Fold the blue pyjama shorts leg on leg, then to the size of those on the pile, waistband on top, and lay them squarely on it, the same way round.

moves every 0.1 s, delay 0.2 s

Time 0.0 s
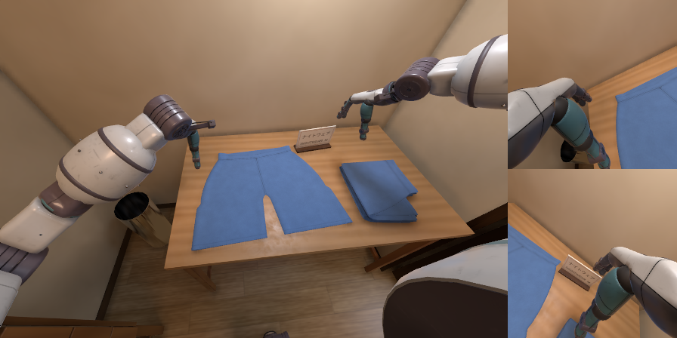C549 R595607404500600500473500596119t521486652i530630654m506630655e655506289 L444619378499600499527499404119t521513652i530370654m506370654e371596276 E484550

hold
B500499501
B499496504
B498491508
B497486512
B495481516
B494478520
B494474523
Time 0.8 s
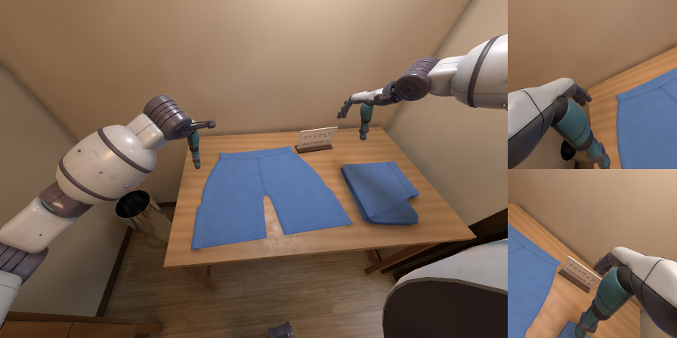C549 R595607404500600500473500596119t521486652i530630654m506630655e656506289 L444619378500600499527499404119t521513652i530370654m506370654e371596276 E484550

B494471525
B493468528
B493466530
B492464532
B492463533
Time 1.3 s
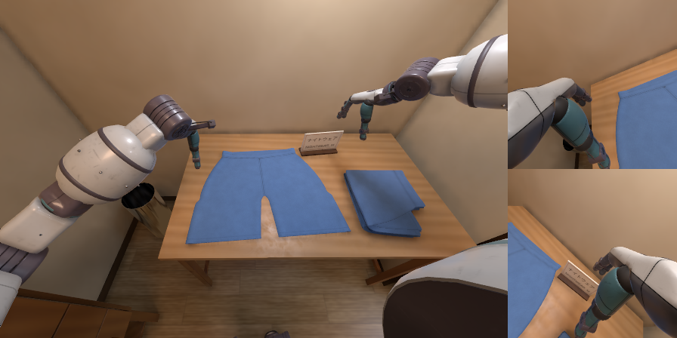C549 R595607404500600500473500596119t521486652i530630654m506630655e655506289 L444619378500600499527499404119t521513652i530370654m506370654e371596276 E484550

B492462534
B492461534
B492462534
B492463533
B492465531
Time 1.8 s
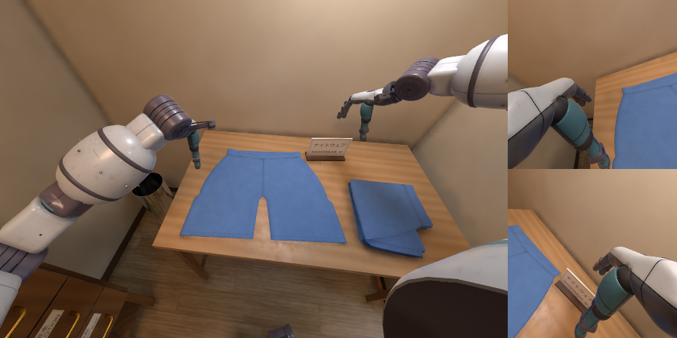C549 R595607404500600500473500596119t521486652i530630654m506630655e655506289 L444619378500600499527499404119t521513652i530370654m506370654e371596276 E484550

B492466529
B493469527
B494472525
B495476522
B495479519
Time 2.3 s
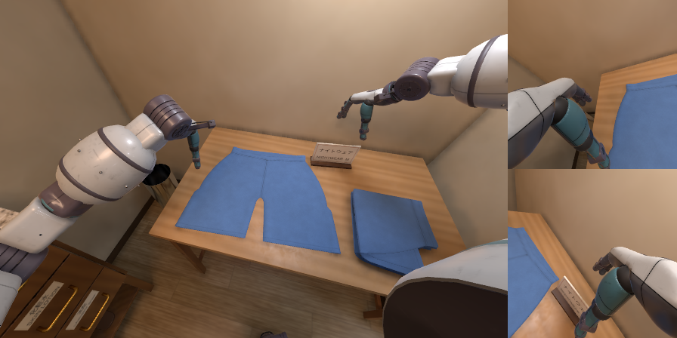C549 R595607404500600500473500596119t521486652i530630654m506630655e655506289 L444619378499600499527499404119t521513652i530370654m506370654e371596276 E484550

B496483515
B497488511
B498492507
hold
hold
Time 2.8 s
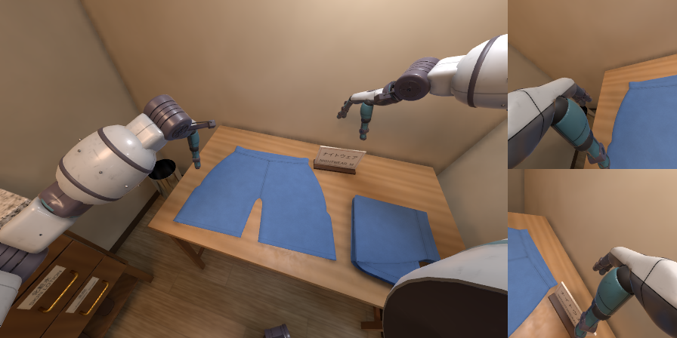C549 R595608404500600500473500596119t521486652i530630654m506630655e655506289 L444619378499600499527499404119t521513652i530370654m506370654e370596276 E484550

hold
hold
hold
hold
hold
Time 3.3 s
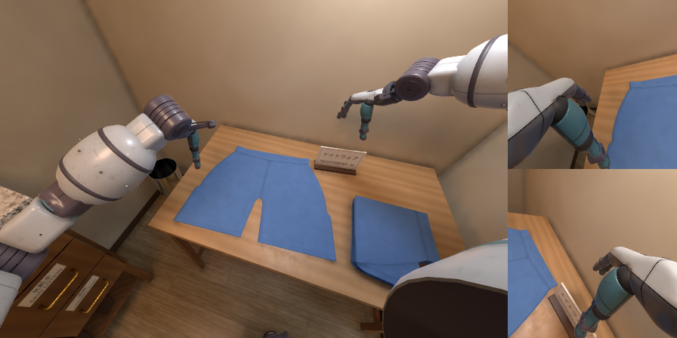C549 R595607404500600500473500596119t521486652i530630654m506630655e655506289 L444619378500600499527499404119t521513652i530370654m506370654e371596276 E484550

R501500500
R502501499500501500500
R504501497
R506502496499502500500e504506495
R508503496499503500500e505508494
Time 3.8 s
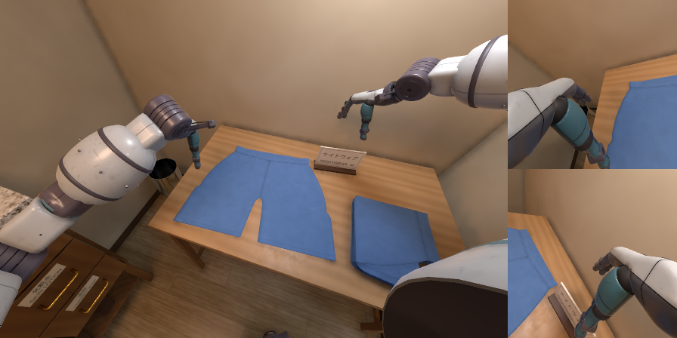C549 R596608404500600500474500597119t521486652i530630654m506630655e655506289 L444619378500600499527499404119t521513652i530370654m506370654e371596276 E484550

R509504495499503499500e506510493
R510503494498503499500e507512492
R510505493498503500500e507514492
R510507492498504500500e508516490
R510509491498505499500e508518490
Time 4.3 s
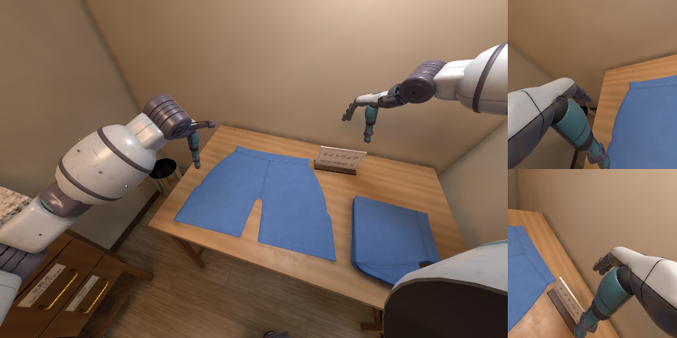C549 R600609402501600498479502598119t521486652i530630654m506630655e659511285 L444618378500600499527499404119t521513652i530370654m506370654e371596276 E484550

R509508492498505499500e508518489
R507509492498504500500e507522491
R504512491497504500500e507525491
R502511492497505500500e505527494
R500513492497505499500e503529495
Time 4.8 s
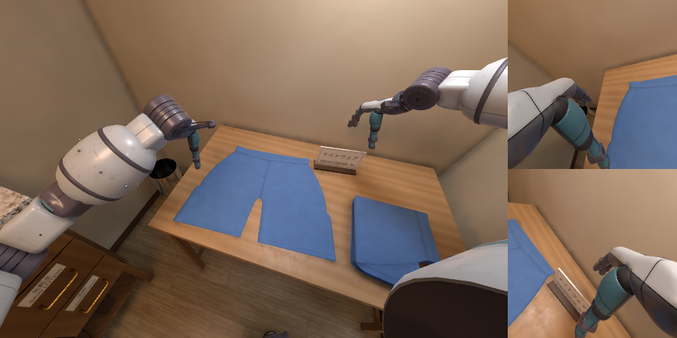C549 R605613397500600494487506599119t521486652i530630654m506630655e663521279 L444619378500600499527499404119t521513652i530370654m506370654e371596276 E484550

R496513494498504499500e504531497
R492513494498504500500
R489512495497503500500e499534500
R486511497497503500500e498536502
R482511499498503500500e496535505
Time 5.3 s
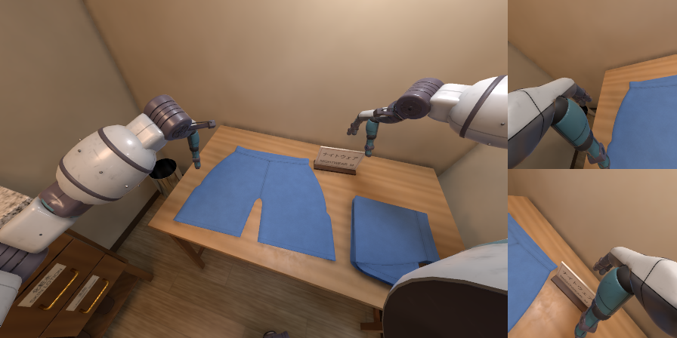C549 R604620393500599490495510599119t521486652i530630654m506630655e665536277 L444619378500600499527499404119t521513652i530370654m506370654e371596276 E484550

R479507501498502499500e493531510
R477509501498502498500
R475506504499502498500e489532514
R474504505500502498500e488529515
R474501507501502498500e486528517
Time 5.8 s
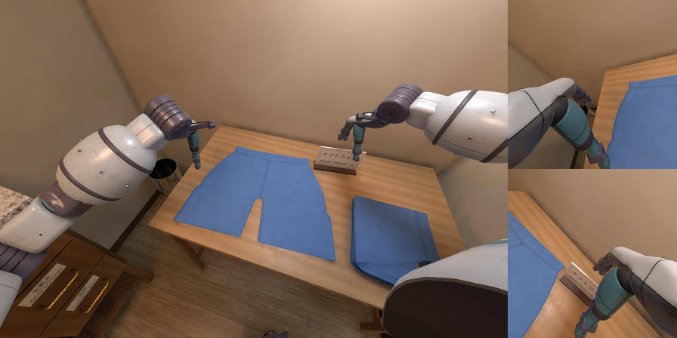C549 R594625392500599485500515599119t521486652i530630654m506630655e662554281 L444619378499600499527499404119t521513652i530370654m506370654e371596276 E484550

R474501508501502497500e484526520
R473498510501502497500e482523522
R472495510502502496500e481520523
R472494510502502496500e481518522
R472492510503502497500e481516522
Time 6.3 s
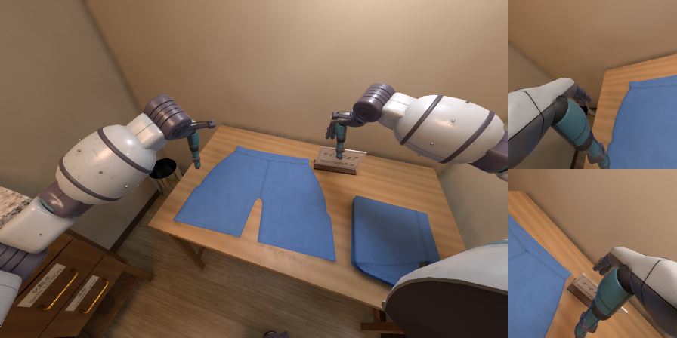C549 R581626396503599486505514599119t521486652i530630654m506630655e654568291 L444618378499600499527499404119t521513652i530370654m506370654e371596276 E484550

R473490510503502497500e482513521
R475490508503501497500e482510520
R477488508503501497500e483508519
R478488507503501497500e484506518
R480490506503501498500e485505516
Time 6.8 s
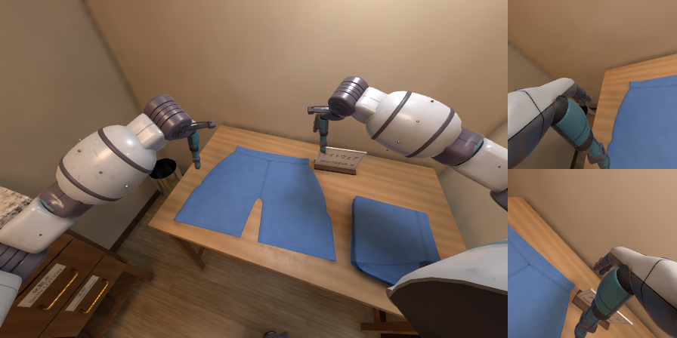C549 R567621401509599491509509599119t521486652i530630654m506630655e644576302 L444619378499600499527499404119t521513652i530370654m506370654e371596276 E484550

R483489506503501498500e487503513
R486491504502501498500e488503512
R489493503e491502510
R491495502501501499500e493501507
R494495502
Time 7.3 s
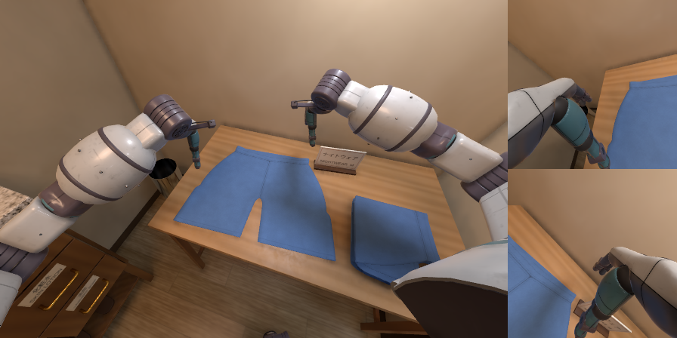C549 R557616405513599495512503599119t521486652i530630654m506630655e637579310 L444619378499600499527499404119t521513652i530370654m506370654e371596276 E484550

R497497501501500500500
hold
hold
hold
hold
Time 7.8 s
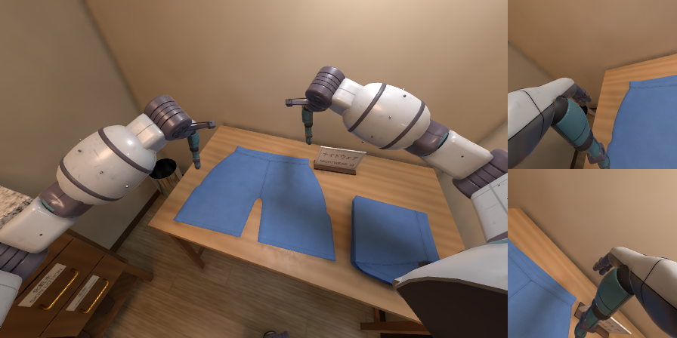C549 R554614406513599497512502599119t521486652i530630654m506630655e634579313 L444619378500600499527499404119t521513652i530370654m506370654e371596276 E484550

R500501500 L503500499
R500502500t500501501i500499501m500498500 L507500497t500499500i500501500m500501500
R501504501t500504501i500498501m500499500 L513500495500501500500t500496501i500502501
R501505502t500501500i500499500m500499500 L519500493500502500500t500499500i500502501
R501507503t500502500i500499500m500499500 L525501491500502500500t500497501i500503501
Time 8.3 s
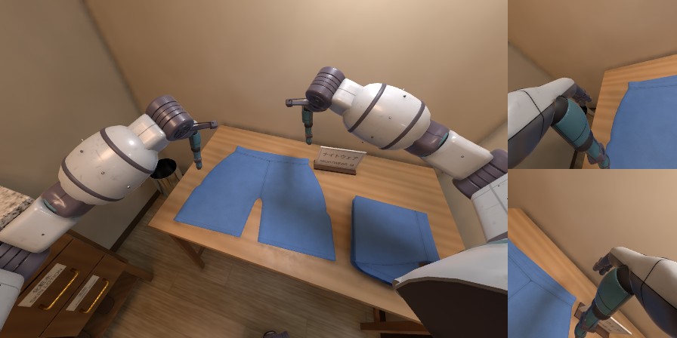C549 R554615406513599497512502599119t521487652i530629654m506629654e635579313 L446619377500600499526499404119t521512652i530372654m506370654e371597276 E484550

R501508503t500509502i500494501m500496500 L529501489500502500500m500502500
R502510503t500503501i500497501m500499500 L534501487500503500500i500502500m500505500
R503510503t500503500i500496500m500496500 L537501485500503500500t500493501m500501500e516506512
R503511503t500501500i500497500m500495500 L541502483500504500500t500499500i500495499m500501500e518506513
R502512504i500497500m500495500 L542503482500504500500t500497499i500496498m500503500e520507513
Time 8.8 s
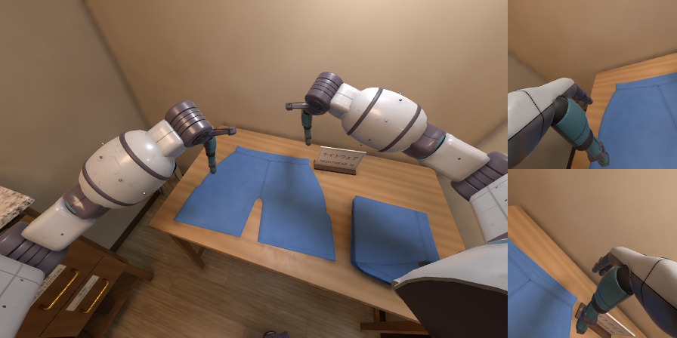C549 R555619408513599496512502599112t521493654i530624655m506627654e634580312 L461619371500600500522500402112t522509653i530379656m506374654e377600280 E484550

R502512504i500496500m500495500 L542503482500504500500t500498499i500497498m500505500
R502513503500500501500t500502500m500495500 L541503482499503500500t500496500i500500499m500505500
R502512503t500498499i500497499m500495500 L541504481499503500500t500497500i500502498m500505500
R503512502t500494499i500497500m500495500 L541504480500504500500t500496500i500502498m500505500
R502513502i500496500m500495500 L540505480500504500500t500496500i500497498m500505500e524507509
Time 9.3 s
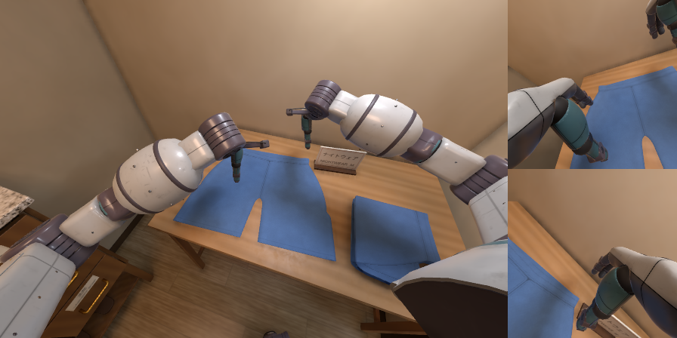C549 R556625409513599496512502599101t521496654i530617655m506618654e634582311 L483620361500600500516500401102t522503653i529382657m506379654e389604286 E484550

R502512502i500495500m500495500 L539504480500504500500t500495500i500488499m500505500e524506510
R502512501i500496500m500495500 L538505480500503500500m500505500e525507509
R502514501501501500500i500495500m500495500 L538506479500503499500t500496500i500504500m500501500e526509508
R502512501i500495500m500495500 L538504480500504499500t500486501i500516502m500503500
R502513500500500501500i500495500m500495500 L538506479499504500500t499498500i500502500m500503500
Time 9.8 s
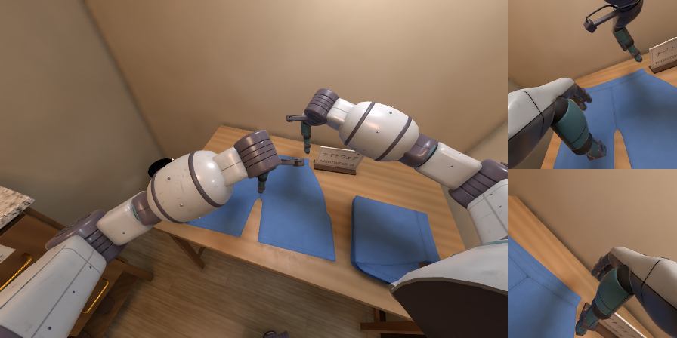C549 R557632410513599496513502599100t521491653i530611655m506610654e634584310 L504623350500600500509500400096t522496653i530373654m506387654e402609291 E484550

R502513500t500503501i500499500m500499500 L537506479500504500500t499498500i500499499m500505500
R502513499t500512502i500494500m500497500 L537507479500504500500t500500499i500501499m500505500
R502513499t500501500i500499500m500499500 L536507478500504500500i500508500m500505500e527506504
R502512500t500500499i500497500m500496500 L535507477500504500500t500497500i500509500m500505500e526505504
R501513500t500501499 L535509475500505500500t500497500i500510500m500505500e526507502
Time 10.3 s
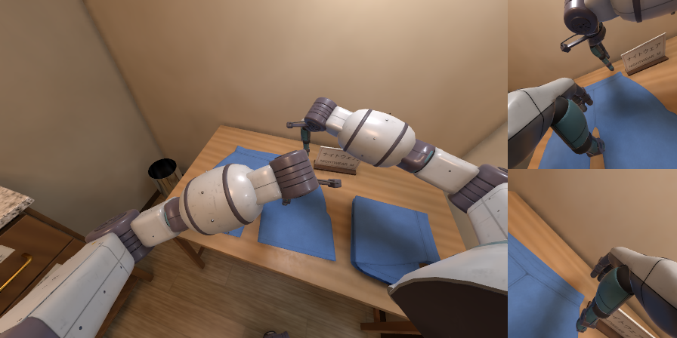C549 R558639410512599497513502599086t521498655i530603655m506605654e634586308 L524626339500600500502500400081t521489653i529384655m506392654e417613294 E484550

R501514499t500507499i500497500m500496500 L535512473499505500500t500496500i500510500m500505500e527510499
R502512499t500509500 L535513472500505499500t500495500i500502500m500502500e526510498
R502511500t500510500i500497500m500498500 L535515471500505499500t501486499i500506500m500505499e525509497
R502513500t500510500 L533517472500505500500t500499500i500502500m500503500e523507498
R502513500t500511500i500497500m500498500 L532518474500505500500t499500500i500505500m500504500e519495507
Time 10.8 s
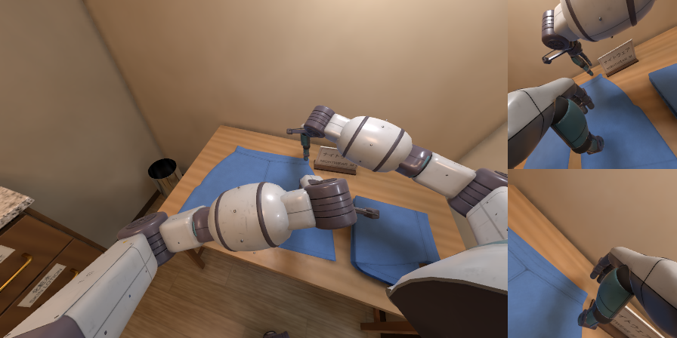C549 R559646410512599497513502599077t521503653i529601655m506600654e634588307 L543632325500600501493501400066t522483653i529396655m506399654e432617295 E484550

R502513499t500501500m500499500 L529520478500505500500t499500500i500502500m500500501e516494507
R501513500t500508499i500492499m500495499 L527520481499505499500t500492500i500505500m500501500e516501501
R501512500t500501500i500499500m500499500 L523521485499504499500t500501500i500501500m500501500
R501510499t500504500i501500500m500498500 L520521489500503499500t500501500i500501500m500501500
R501508500t500501500m500500501 L516523493500502500500t500503500i500502500m500502500e512520481
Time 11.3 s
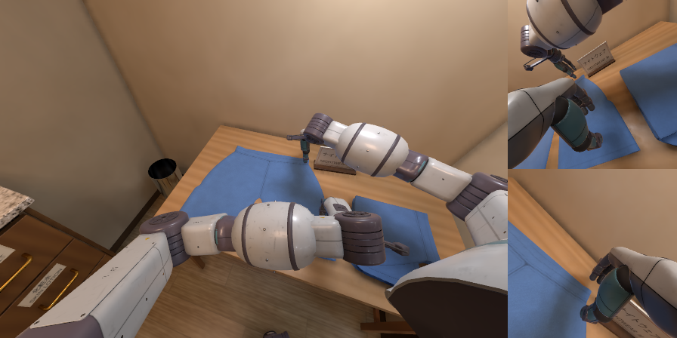C549 R560653410512599497513502599059t521516653i529594654m506597654e634590306 L559643312500600500484500401053t521476653i529403655m506403654e443617296 E484550

R501509500t500506500i500496500m500498500 L514524494e512529470
R501508499t500501500i499500500m500499500 L510523496e508525473
R500504500t500501500i499500500 L507519497e505518478
R500503500t500501500i500502500 L505514499e503515482
R500503500 L503509499e503512485
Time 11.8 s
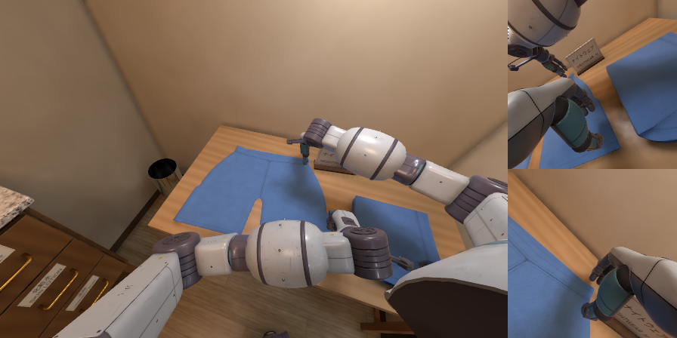C549 R561657410512599497513502599055t522519653i529594654m506595654e634592305 L567655309499600500482500402054t521479653i529404655m506405654e450628287 E484550

L501504500
hold
hold
hold
R501503500 L500503500
R501505499 L500506500
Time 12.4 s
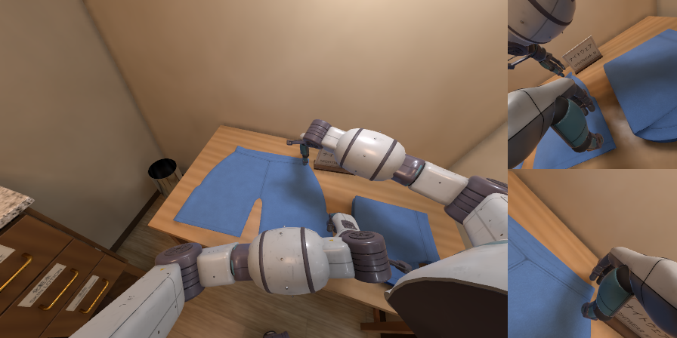C549 R561658410512599497513502599055t522520653i530595654m506595654e634592305 L568658309500600500482500402054t521479653i529404655m506405654e451632281 E484550

R502508499e501499500 L499509500
R503509499 L499509500
R503510500 L499510500e498506492
R503511499 L500511500e499509487
R503511499 L500512500e499510485
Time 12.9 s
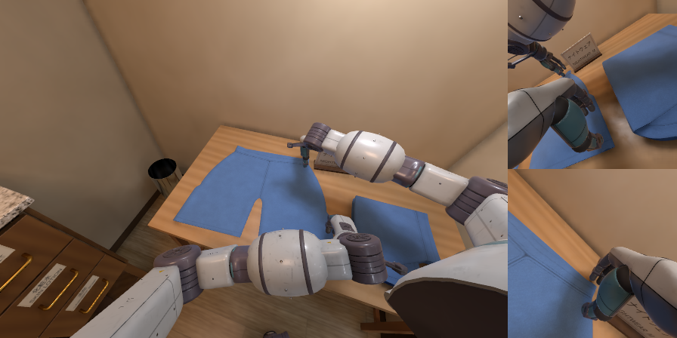C549 R562662410512599497513502599055t522520653i530595654m506595654e634592304 L568662309500600500482500402054t521479653i529404655m506405654e450633279 E484550

R503510499 L499510501e499509486
R502508499 L499509500
R501506499 L500507500
R501503500
hold
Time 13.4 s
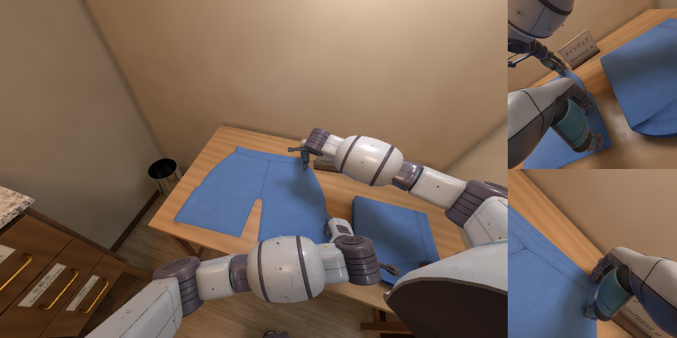C549 R563667409512599497513502599055t522520653i530595654m506595654e634594303 L567667309500600500482500402054t521479653i529404655m506405654e450638273 E484550

hold
R500500500
hold
R500502500 L499501500
R500503500 L499503500
R500504500 L500504500
R500503500 L501503500
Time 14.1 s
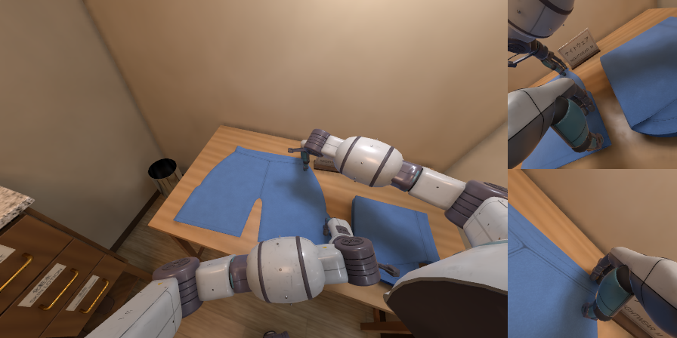C549 R563668409512599497513502599055t522520653i530595654m506595654e634594303 L567668309500600500482500402054t521479653i529404655m506405654e450638273 E484550

R501503500 L501503500
R501503500 L500503500
R501504500 L500503500
L500503500
L500503501
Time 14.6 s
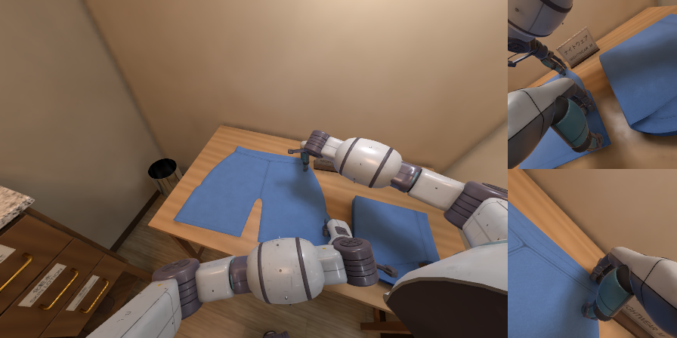C549 R564669410512599497513501599055t522520653i530595654m506595654e633595303 L567670309500600500482500402054t521479653i529404655m506405654e450638272 E484550

Ri500501501 L500503501
hold
L500503500
Lt500501501m499499500
Ri501502500
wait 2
Lt501502500
R500504500500500499500 L500503501500500500500
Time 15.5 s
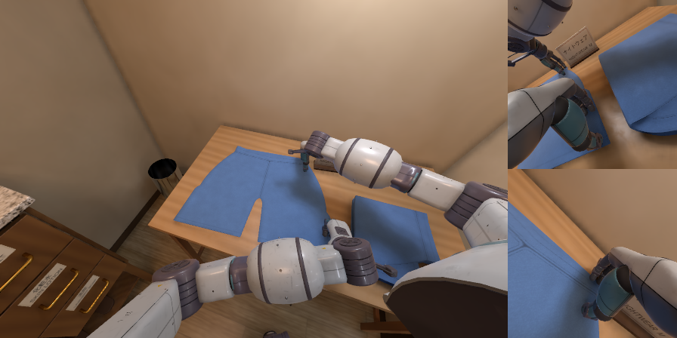C549 R564669410511599498513501599055t522520653i530595655m506595654e634595303 L568670309500600500482500402054t521478654i529405655m505404654e450638272 E484550

L500503501499500500500
R501504499501500500500 L500503501499500500500t501503500m501500501
R501504499502499500500 L500503501499500500500
Ri500503500 Li501500500
L500504500499500500500
hold
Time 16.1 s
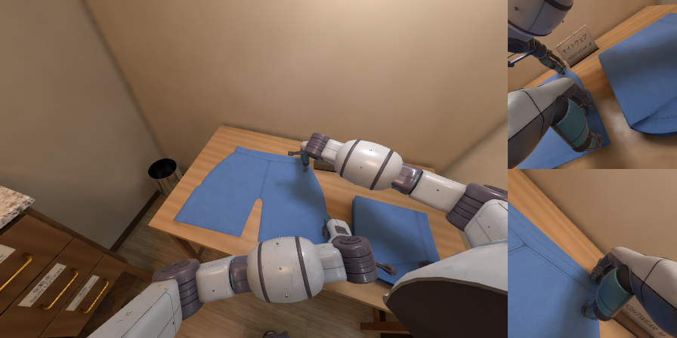C549 R564669410512599501513497599055t522520653i530595655m506595654e634595302 L568670309500600498482498402054t521480653i529405655m506405654e450638272 E484550

Rt499500500
R501504500i500501500 L500503500i500499500
Lt501500500
Ri500500501
Lt500499500m500499501
hold
Rt500502500i500497500m500498500 Lm499500500
R501504499t500507499i500494499 L500504501t500493499i500505499m500503499
R500504498t501518498i500488498m500494499 L500503502t501482497i499512498m500506498
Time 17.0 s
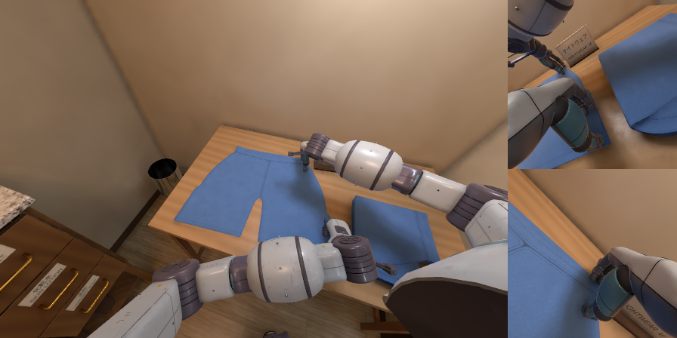C549 R564669410512599501512497599055t522520653i530596655m506595654e634595302 L568670309500600498482498402055t522480653i530404655m506405655e450638272 E484550

R500504497t502528494i500481496m500491498 L500503503t502472494i499518497m500510498
Rt503531492i500479495m500489497 L501503503t502470492i500520496m500511498
R500503498t502521494i500486497m500491498 L501502502t501481495i500516497m500510499
R500502498t500509499i500494500m500494500 L500502501t500494499m500507500
R500502498t500499502i500501502 L500502501t499504503i500506499
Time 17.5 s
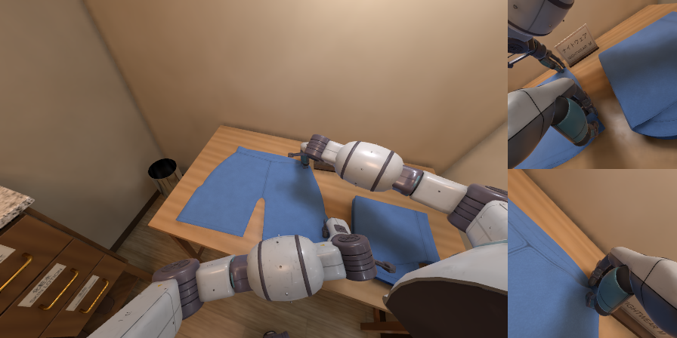C549 R564670408512599501512498599012t523546649i530574651m506583652e635595301 L568671310500600498482498402010t524449647i529421652m506416652e450638272 E484550

R500503498t500497502i500502501m500500501 L500503501t499505503i500503500m500502501
R501504498t499492502i500506501m500502501 L501503501t499510504i500498501m500499502
R501504498t499488503i500508502m500503502 L501503501t499514504i501494502m500497502
R500504498t499488503i500508503 L500504502t499514503i501493502m500496502
R500504498t500495502i500507502m500502501 L500504503t499510503i501496502m500498502
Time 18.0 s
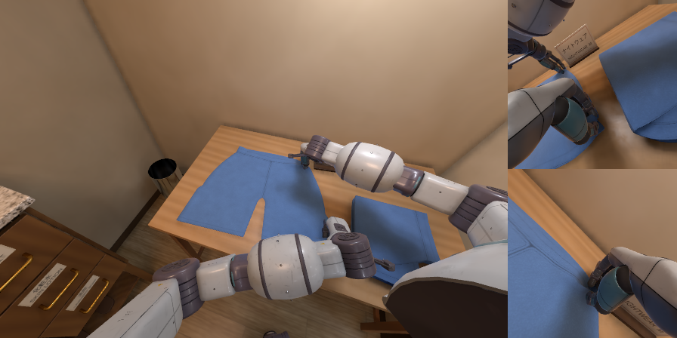C549 R564670408512599501512497599015t522543651i530576652m506581653e635595301 L568671312500600498482498402012t522455650i529423653m506421652e450638273 E484550

R500505498t500502500i500502501m499500500 Lt499508502m500499502
R500505498t501510498i500497499m500497499 L500505503t500501501i500501500m500501501
R500505498t502517496i500492498m500494498 L500504503t500496499i500502499
R500505497t503524492i500485495m500492497 L500504503t501485496i499508497m500502499
R500504497t503524491i500483495m500491497 L500504503t503474492i499514496m500505498
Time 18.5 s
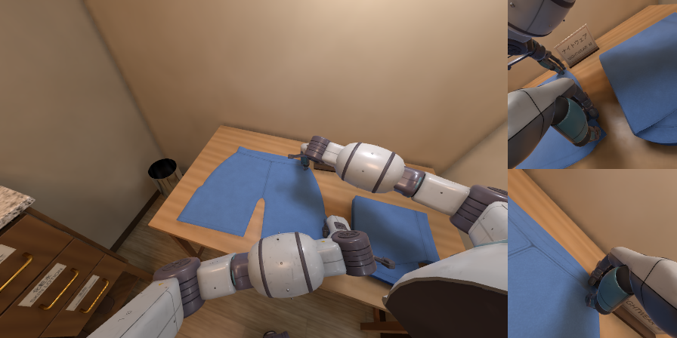C549 R563670407512599501512497599017t521543651i530579653m506581654e636595301 L568670313500600497482497402023t521464653i530421654m506421654e451638273 E484550

R500503497m500493498 L500503503t503472489i499517494m500507497
R500504497t502517493i499486496m500495499 L500502502i500514495m500506498
R500504497t502518492i499484495m500496499 L500502502t502482492i500514495m500506498
R500504497t503519491i499483494m500496499 L500503502t503481493i500515495
R501504497i500482493m501496499 L500503503t502481492m501506498
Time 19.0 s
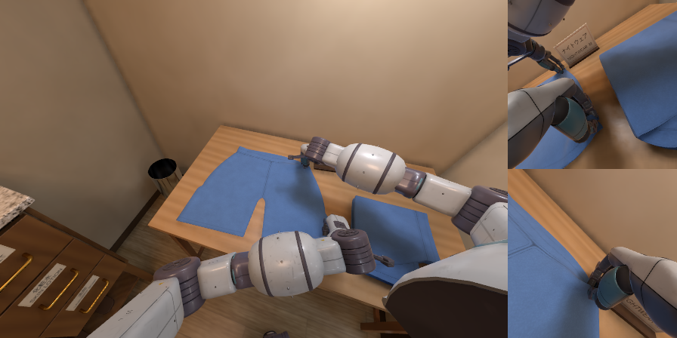C549 R563670405512599502512497599000t522555649i530574653m506571651e636595300 L568671313500600497482497402001t522448649i529428652m506426652e451638273 E484550

R501505497t503520491m501496499 L500503503t502479491i500516494m501507498
R500505497 L500504503i500517494
R500505497i499481493 L500504503m500507498
Rt503520491m500496499 Lm500507498
R501504498 L500504502t502478491
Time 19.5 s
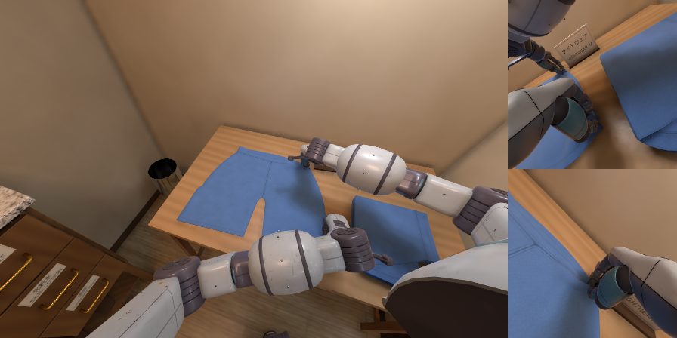C549 R563670405512599502512497599000t523555649i530574653m507569651e636595300 L569671315500600498482498402000t523448649i530429653m506427652e451638274 E484550

Rt503521491 Li500517494m500507498
R501505499i500480493 Lt502477490i500517493
Rt503521490m500496498 L500503501i499518493m500508497
Rm500495498 Lt502476490
R501504500t503522490i500479492
L499504501
Li500519492m501508497
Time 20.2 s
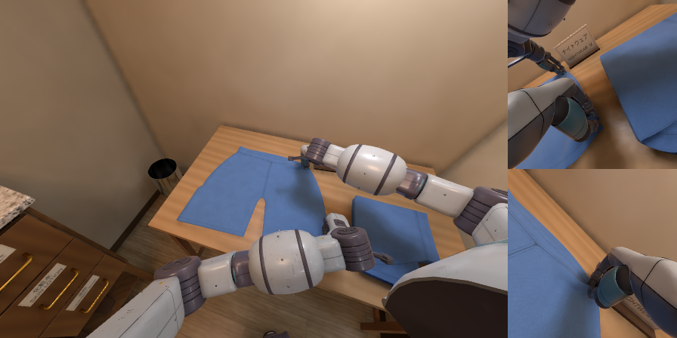C549 R563669404512599502512497599000t522555650i529574654m506568652e637595299 L569671315500600498481498402000t523449650i529429653m506428653e451637274 E484550

Rm500495498
Rt503523489
hold
Ri500478492
hold
hold
hold
Rm501495498
hold
hold
Rt503524489
hold
hold
hold
Ri500478491
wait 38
Rt503525488
hold
hold
hold
hold
R501503499 L500501501
R500501500 L500498501
R500497500 L500492501t502476489
R500493500 L499486501
